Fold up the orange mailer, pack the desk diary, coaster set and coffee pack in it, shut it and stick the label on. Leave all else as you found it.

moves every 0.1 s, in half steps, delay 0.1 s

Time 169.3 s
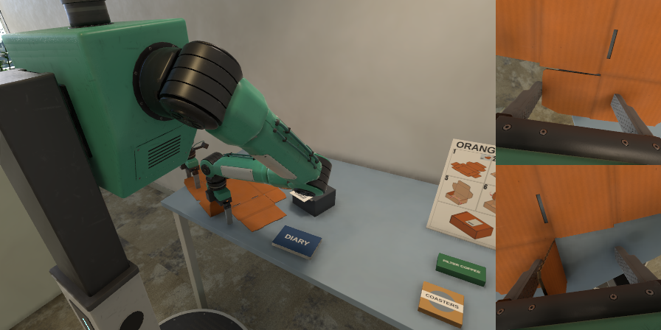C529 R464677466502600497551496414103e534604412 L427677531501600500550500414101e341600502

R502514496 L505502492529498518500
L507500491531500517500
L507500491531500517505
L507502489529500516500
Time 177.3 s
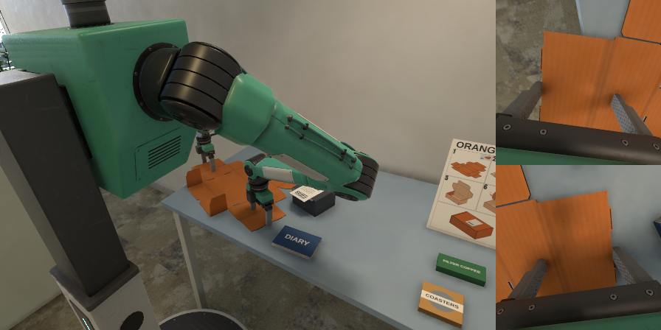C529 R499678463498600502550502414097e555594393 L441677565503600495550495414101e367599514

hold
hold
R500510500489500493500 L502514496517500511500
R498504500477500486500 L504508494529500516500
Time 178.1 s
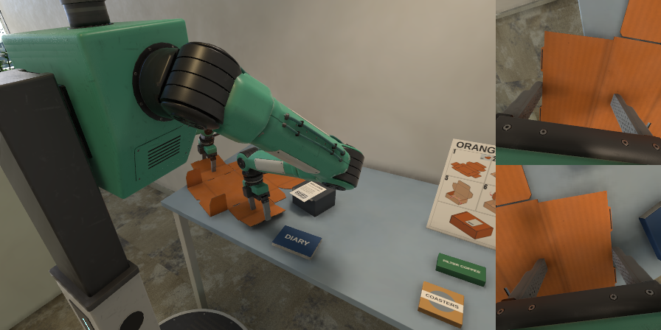C529 R499675463511598482549479416095e551594404 L441674565489598518549521416100e366599513

R495498508469500481505e456498567 L509504489531500517505
R493500507469500483500e454498564 L511506487529500516500
R493500509471500484505 L511508485529500516505
R495500508475500486505 L511506487523500512505
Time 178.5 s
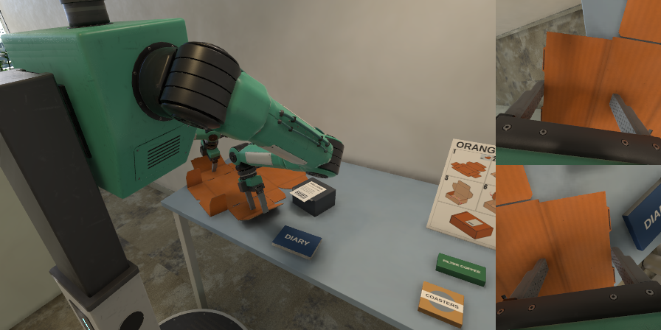C529 R498672465523589461545454423092e543593417 L442671564477590538545544423096e369600513

R500492498496500498505 L504498498502500500505
R507484485519500512514 L495490510481500488510
R512490479529500516500 L489496515473502484500
R510504479531500519500 L485502513473500482500
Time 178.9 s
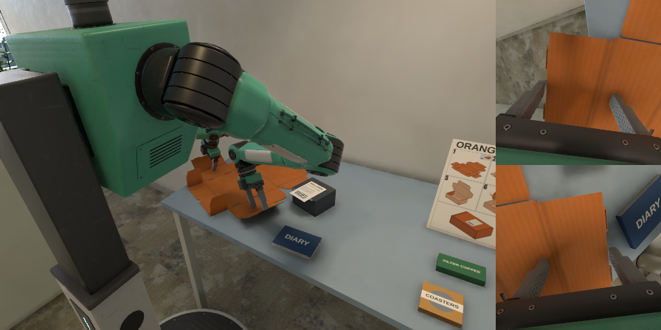C529 R499669464522590462545456422099e543593418 L442669565479591535546541421104e368600513

R506516480531500519500 L485512509471500482500
R505520486531500517500 L489518507471500484500
R504522494533500517500e531498436 L496522504471500484500
R502522498533500519500 L502522500471500482500
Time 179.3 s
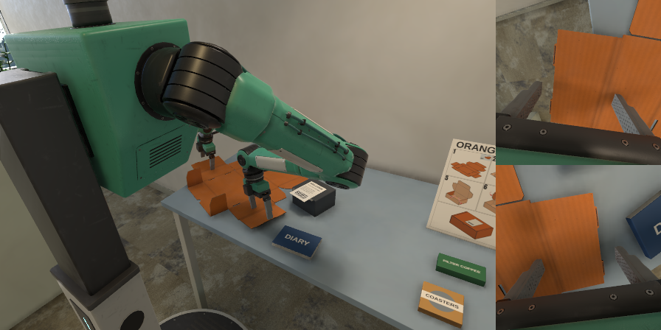C529 R501672461511598482549479416104e552593402 L439672567490598517549520415104e364598514

R500520502531500519500 L502518494471500482500
R496516506529500516500 L505512486471498484500
R489504513523500514500 L508502481479498488500
R486492519515500509500 L512492477487500491500
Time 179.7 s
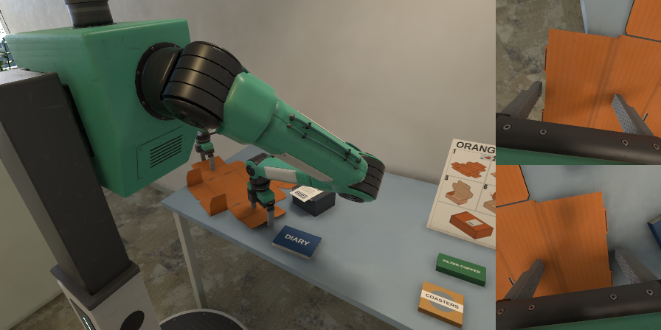C529 R500677462496600507550508414104e557593389 L440676566504600492551491414104e366599514

R488478519510500505500 L512478479492500495500
R489464515506500502500 L510464481494500498500e493490507
R482452527 L517456469
R475452538e497490540 L524456458
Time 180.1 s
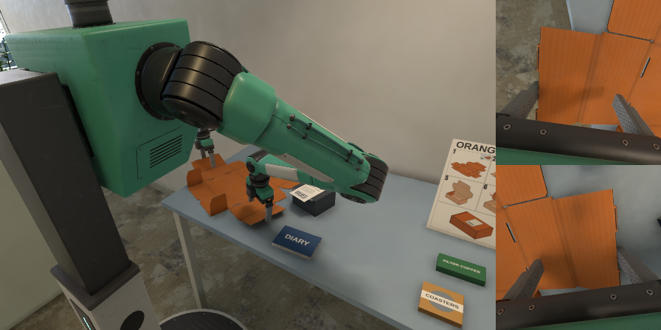C529 R498672465493599512550514414106e558593388 L442671563507599488550486415105e364598514

R467458553e490494551 L531464446
R472466552e486498551 L528468450
R497456514496500498500e504484522 L509458491504500502500
R528446478490500495505e524468500 L495446534509500507506
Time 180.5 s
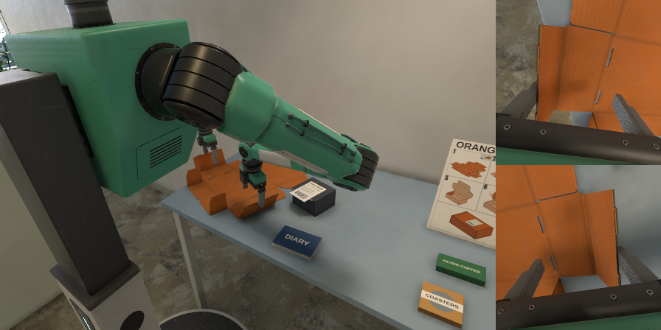C529 R493662475493599512550514414104e556591397 L448661554507599488550486415104e362598514

R548458504489500493500 L531456533511500507500
R552476555489500493500 L577476511511502507500
R553494583490500495500 L602496503510502505500
R553510587492500495500 L604510501510500505500
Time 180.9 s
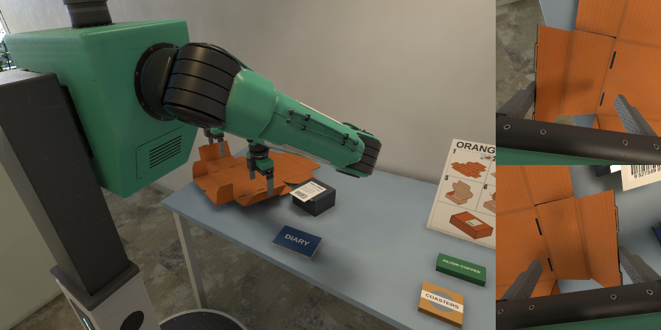C529 R503654480498600504550504414110e559585402 L457654560502600496550496414110e370595518

R548534572494500496500e474496552 L588536503
R542552552e475504538 L568554508
R526538526 L538540503502500500500
R509512507
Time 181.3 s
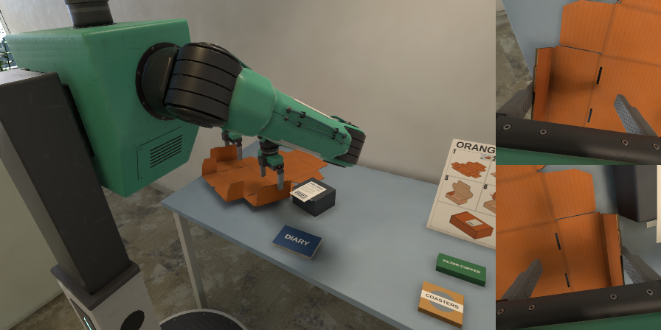C529 R513663495500600499550499414110e553584413 L475662562500600499551500414110e391596517

hold
hold
hold
hold
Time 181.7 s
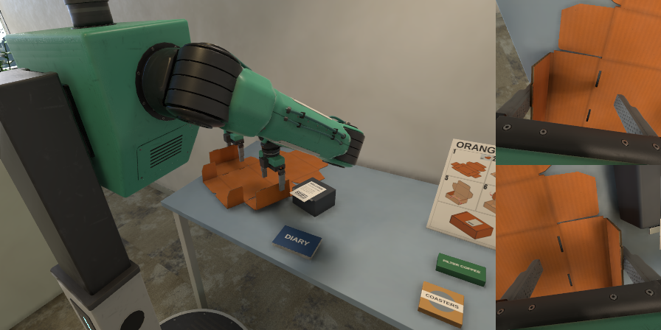C529 R514663495500600500550500414110e553585414 L475663562500600500551500414110e394596517

R481498488 L483496487
R462496477 L462494475
R450494470 L450496470
R446496469 L448496470
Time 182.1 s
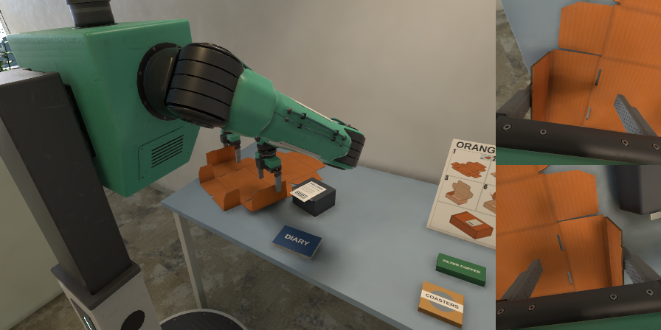C529 R509663492500600500550500414110e553586413 L470662559500600500551500414110e388598517

R446500469 L451498468
R452500472 L454500470
R471498484 L471500482
R491500493 L491498493
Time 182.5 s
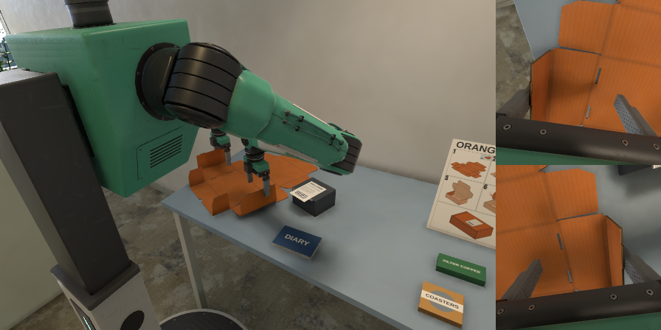C529 R498662486500600500551500414110e551589412 L460662553500600500551500414110e375600515

hold
hold
hold
R521516464e519496469 L479516532
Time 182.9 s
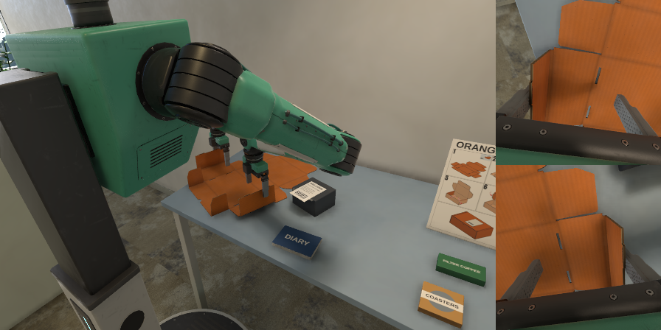C529 R498663486500600500550500414110e551589412 L460662553500600500551500414110e374600515

R542534427e535498437 L458536569
R551544414e537502423 L451542582
R547534422 L456532575
R530484456 L478482546
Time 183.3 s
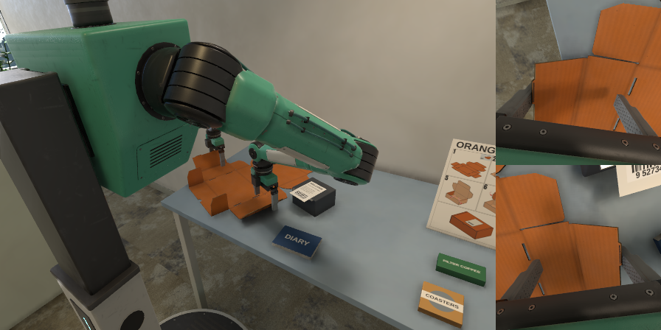C529 R505669474500600500550500414110e557589400 L453669565500600499551500414110e374598516

R512436501 L507434513
R504434545 L541432485
R504456575e489480563 L567456466e544492508
R504470591e478484576 L582474457
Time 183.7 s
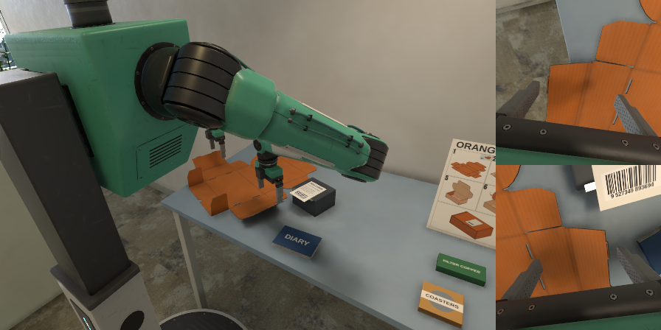C529 R509661473500600501551500414110e561585397 L454660569500600500551500414110e375595519

R506482591e472490572 L584484461
R514514573e469502556 L572514474
R522540552 L557540491
R516532525 L532532497
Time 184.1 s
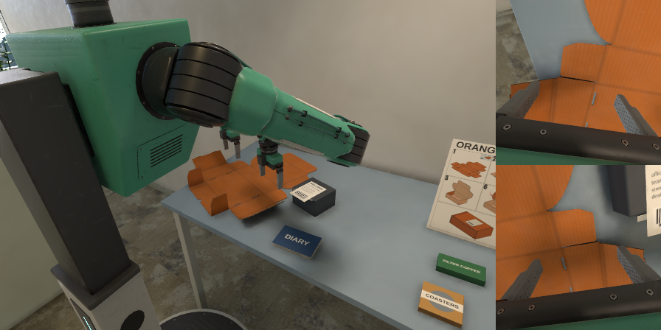C529 R512660493500600500550500414110e555583412 L473660562500600500551500414110e388595518

R506510504
hold
hold
hold
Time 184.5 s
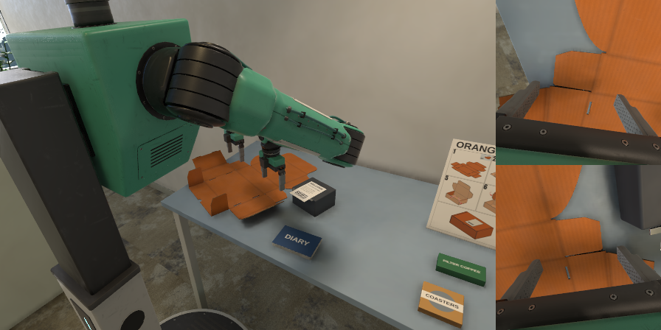C529 R514663495500600500550500414110e553585414 L476663562500600500551500414110e394596517

hold
R506542501502502502500 L510542501498502498500
R512580503504502502500 L518578504496504498500
R508570501504502502500 L512568501
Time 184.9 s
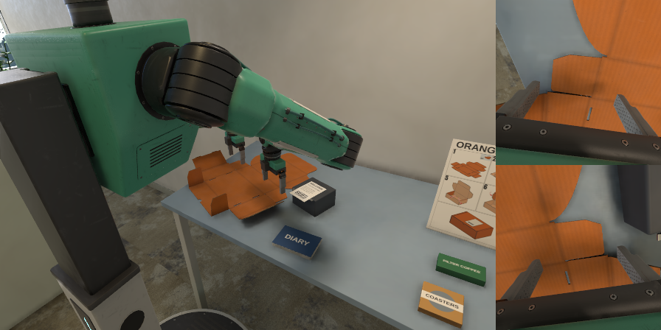C529 R514670495499600501550501413110e552586413 L477670562501600499550498413110e396596516

R502536500 L504536500
R498518496 L498518498500500498500
R498512496 L496514498
R500512500e495500508 L496520498
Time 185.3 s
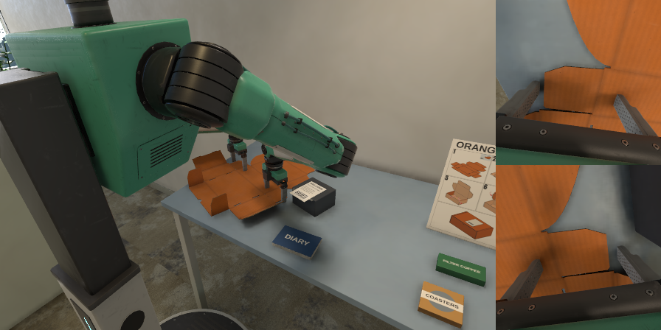C529 R515678495498600502549503413110e548591413 L479677563502600498549497413110e402597514

R500514502500500500495 L496524498500500502495
R500514504 L499524494
R497514508500500500495 L499526490
L499526490500500502495
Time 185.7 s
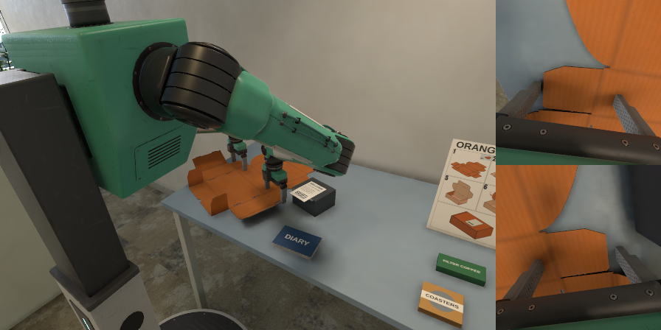C529 R515678495499600502549502413106e548590414 L479677563502600498549497413107e403597514

R498514506500500500495
L499526492500500502495
R500514502500500500495
hold
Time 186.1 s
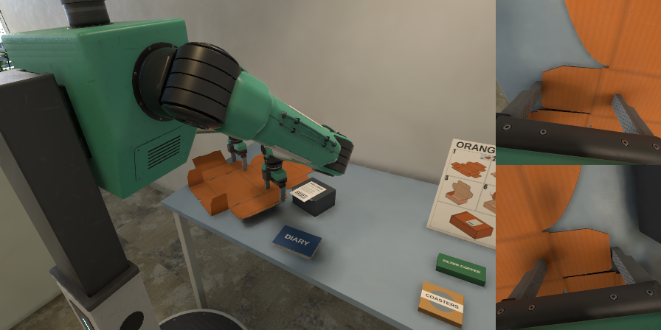C529 R515678496498600502549503413096e547591415 L479677563502600498549497413103e403597513

R500514500500500498495
L499526492500500502505
R500514502500500500500
hold
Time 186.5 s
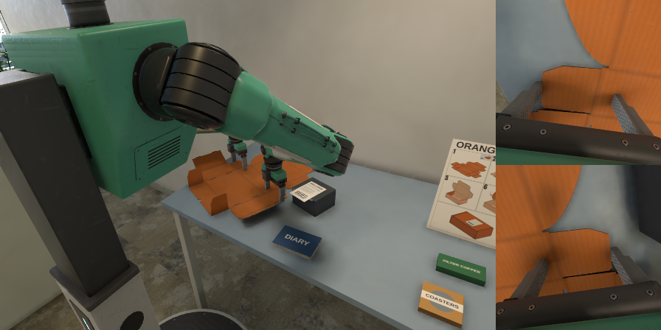C529 R515678496499600502549503413091e547591415 L479677563502600498549497413103e403597513

R500514502500500500505
hold
hold
R500514502500500498505
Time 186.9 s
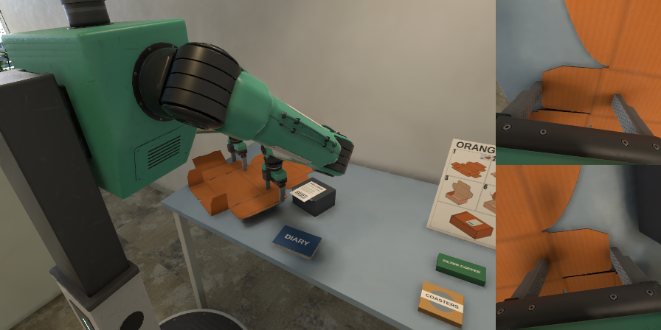C529 R515678496498600502549503413090e547591415 L479677563502600498549497413103e403597513

hold
R498512502494500496500 L501524492
R498506502483500491500 L502522494504500504500
R498500502471500484500 L504520496
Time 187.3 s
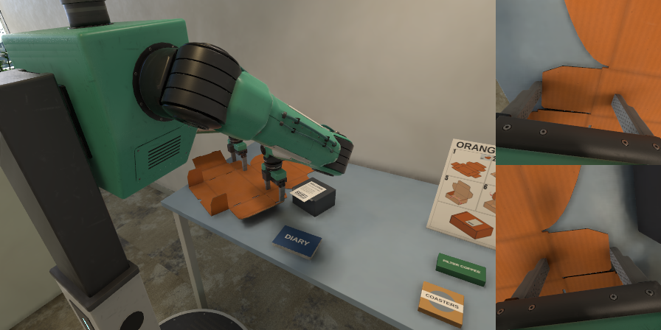C529 R515678496500600500549500413090e547591415 L479677563502600498549497413103e403597513

R498498504465500481500
R496498506467500481505 L502520496506500502500
R496498506467500481500
R495498508467500481500
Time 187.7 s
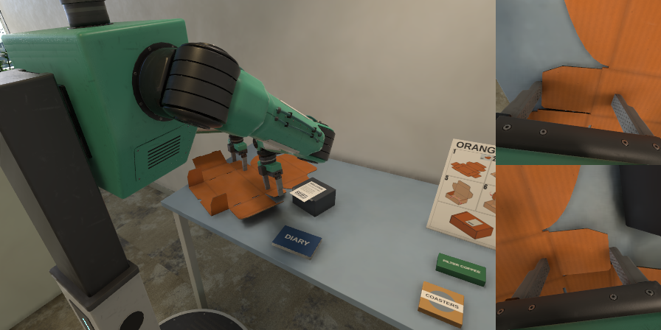C529 R514675497513596477548474416088e539588427 L479677563501600498549498413103e404597513

R495498510469500481505
R498496504483500489500
R505486492506500502505e531490485
R509484483523500514519
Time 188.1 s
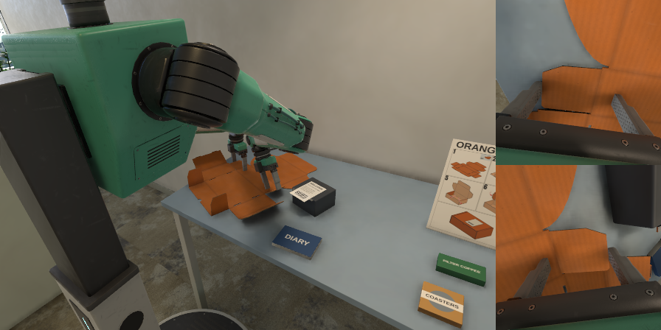C529 R514672498522589461544455423085e527586438 L479677563501600498549497413103e404597513

R511494483529500516500
R509508487527500516500
R505514490525500516500 L498520496506498504505
R501518494525502514500 L498520496
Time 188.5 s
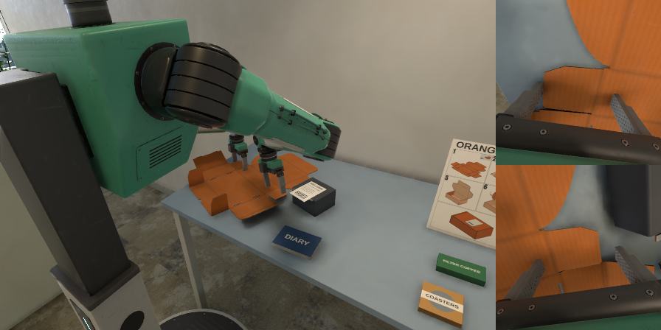C529 R516671495513597478548475416104e542586426 L479677563501600498549497413099e404597514

R500520498527502514500
R500520502527500516500
R498518506527498516500
R493510513523500514500
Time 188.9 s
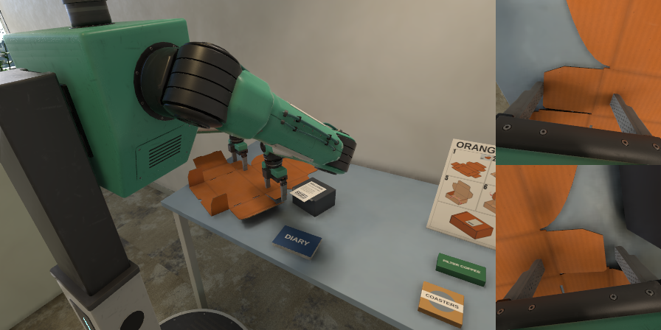C529 R516676495500600501549501413104e549589414 L479677563501600498549497413099e404597513

R488502519517500509500e505504490
R488488523512500505500
R490468519508500505500
R486454525
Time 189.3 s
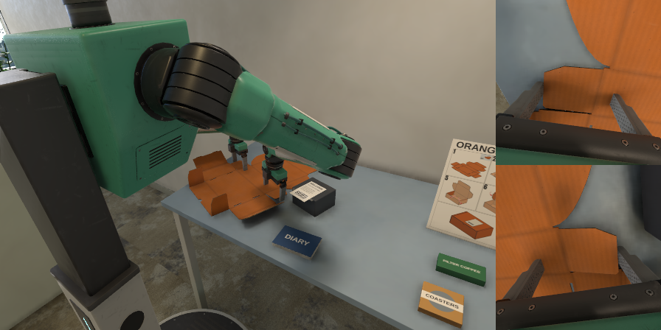C529 R514675498494599512549514414106e550591410 L479677563501600498549497413098e404597514

R477450540
R467454559
R458468573
R455486579e450492568
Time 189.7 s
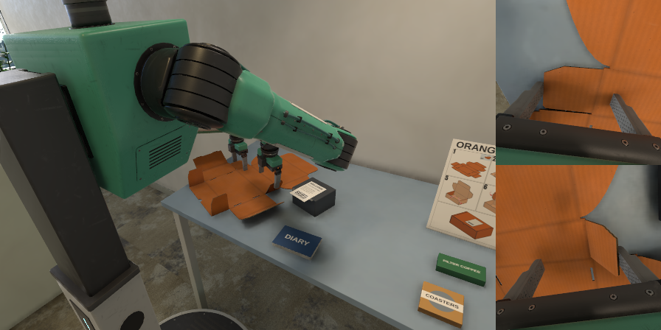C529 R509664507492599513549515414104e549588416 L479677563501600498549498413098e404597514

R458510575e438498569
R463530563e433506561
R472544548500500498500
R483546531
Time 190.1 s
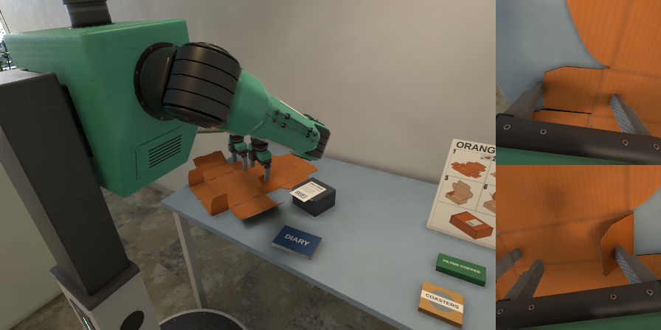C529 R500668523492599513549515414104e536587430 L479677563501600498549497413098e404597513

R493536513
R498524504500500500500
R500520500
R502518500
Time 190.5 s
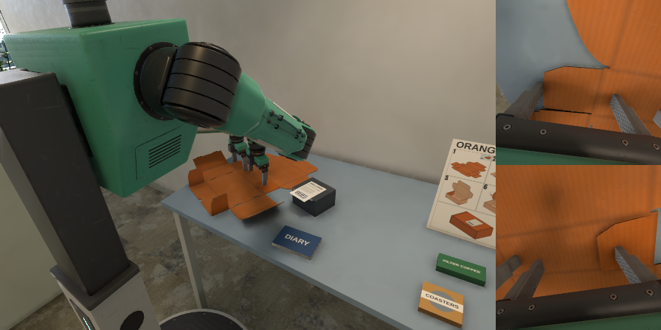C529 R498674526493599512549514414104e528589435 L479677563501600498549497413098e404597513

R502518500
hold
hold
hold
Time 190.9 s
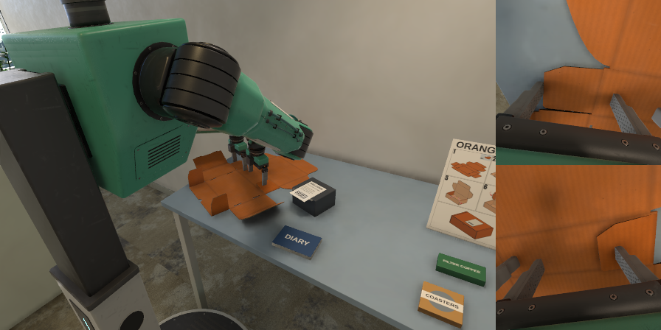C529 R498675526494599510549511414104e526589436 L479677563501600498549497413098e404597513

hold
hold
hold
hold
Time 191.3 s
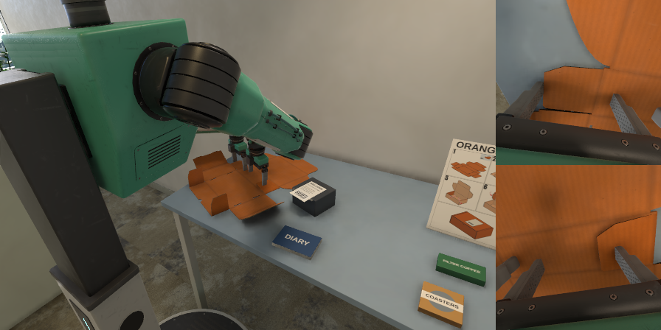C529 R498675526494599510549511414104e526589437 L479677563502600498549497413098e404597513

R509480485
R521448466
R535442445502500500500e580482451
R540464427494500498500e570482452
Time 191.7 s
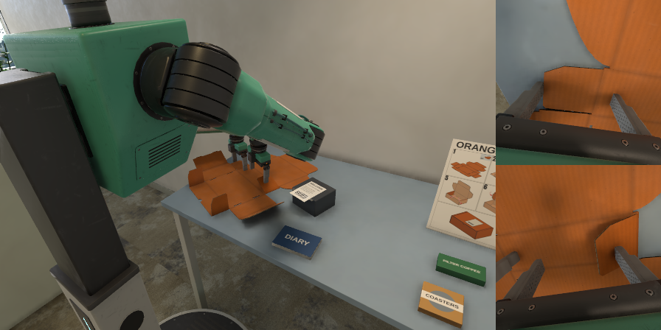C529 R500669522494599511549513414104e533589432 L479677563501600498549497413098e404597513

R543498423490500495500
R543526423488500495500
R542540425488500495500
R540544433488500495500
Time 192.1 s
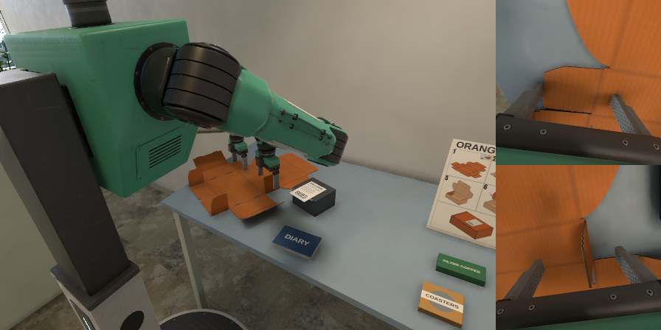C529 R510669504498600504549505413104e545587421 L479677563501600498549497413098e404597513

R524542456489500493500
R509534483489500493500
R502522496492500495500
R500512500496500498500
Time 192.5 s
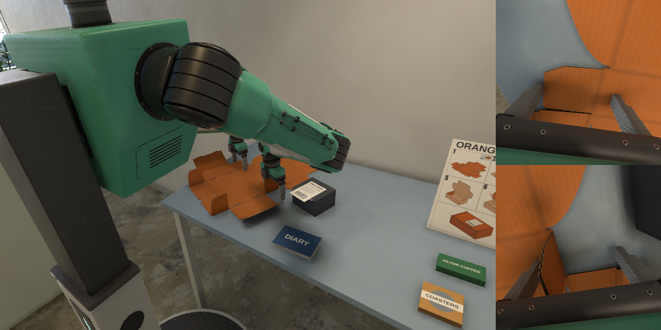C529 R515677497502600496549495413104e546590417 L479677563501600498549497413098e404597513

R500512498
R502516498496500500500e491500511 L498518496508498505500
L502514494517498509500
L504508494525498514500
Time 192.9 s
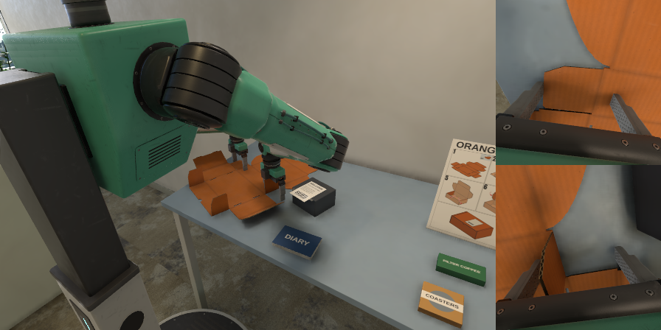C529 R514677497502600496550495413103e545590418 L479676563500600500549500413098e404597513

L507504493529498516500
L507504493531498517500
L509504491531500517505
L509504489531500517500
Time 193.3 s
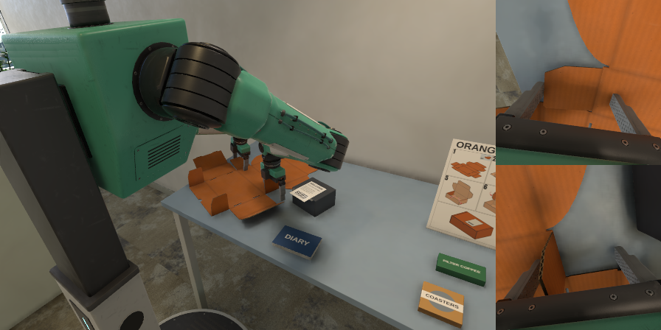C529 R515677497502600496550496413103e545590418 L480673562488597520548523415097e404597513

L509504489529500516505
L509504489523500512505
L502496498504500500505
L495488510483500489511
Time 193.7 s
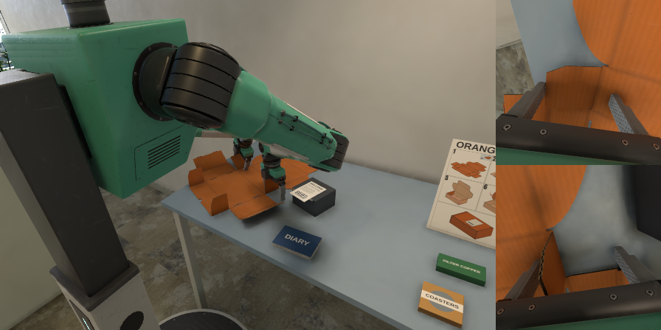C529 R515677497502600496550496413103e545590418 L480671561479591537545542421093e407598512

L487496515469500483500
L481508516467500481500e475490516
L483522509467500481500
L492524503467500481500
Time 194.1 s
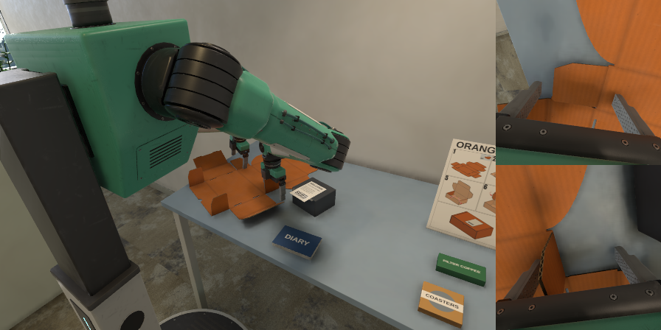C529 R515677497501600497550496413103e546590418 L478671564490598516548519415104e402597515

R501514494494502496500 L501524494467500481500
L505518488469500481500
L510506481477500486500
L512494477487500491500
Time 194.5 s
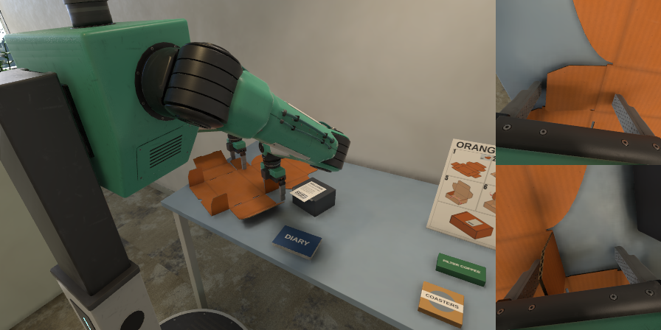C529 R515677497502600497550496413103e546590418 L478676563504600492549491413105e402597514

L512478475492500495500
L512460479494500498500
L519452463
L528454448
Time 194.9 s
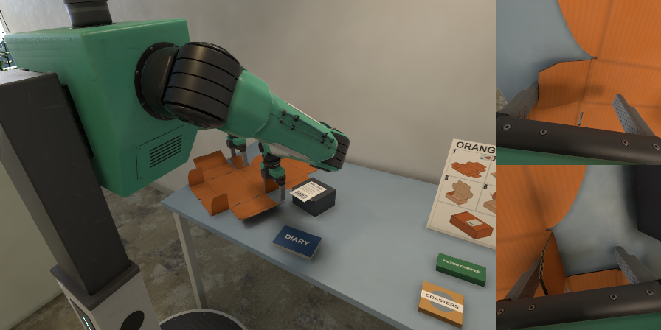C529 R515677497502600496550496413103e546590418 L480671560507599488549486414106e400597515

L540464431
L545478423
L542498425
L538522429
